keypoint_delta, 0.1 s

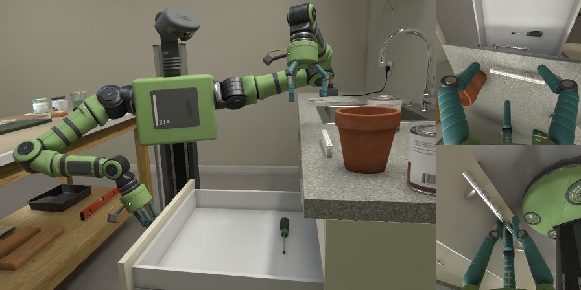R -215 487 949, 46 88 -11, -86 47 19, 18. L 224 105 931, -7 95 -32, -31 28 91, 102. Camera 515, -1 23 97, 100 6 0

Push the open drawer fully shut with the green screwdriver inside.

R530503492495502503526486496 L500500500
